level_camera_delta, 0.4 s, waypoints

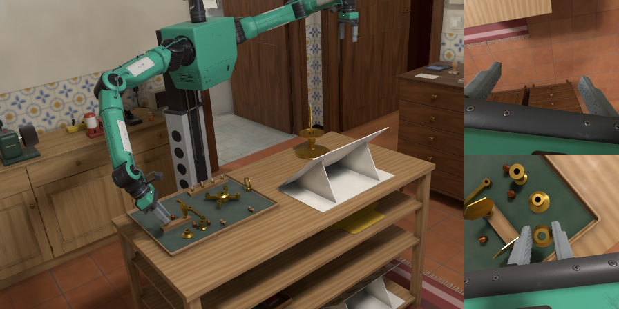R -314 810 1368, 51 86 3, 8 -1 -100, 28. L 521 418 2246, 0 100 1, -28 -1 96, 110. Base. Camera 902, -4 40 92, 99 10 0

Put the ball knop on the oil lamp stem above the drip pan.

R581408590500500499490 L500500501500500500500 B500500500
